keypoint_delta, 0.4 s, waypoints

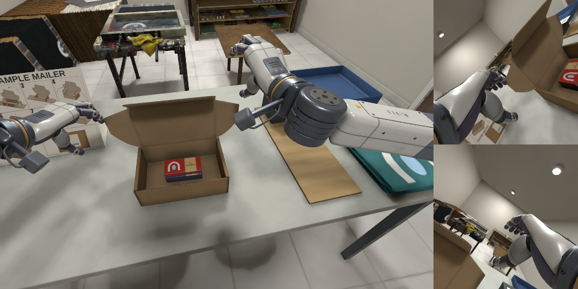R 53 234 453, -30 59 75, -21 -81 55, 76, tips 15 1 125, 21 92 126, 4 93 125, -13 93 121, -27 91 109. L -315 359 380, 8 90 43, -35 43 -83, 74, tips 15 -3 124, 21 -91 125, 4 -91 125, -13 -91 121, -27 -92 108. Base. Head -12 46. Camera 551, 0 72 69, 100 0 0

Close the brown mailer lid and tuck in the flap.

R519536552520519476521527501t500499500i500502500m500501500r500500500l499503499 L497489500511495534466462536t500501500i500498500m500498500r500498500l499497499 B500500500
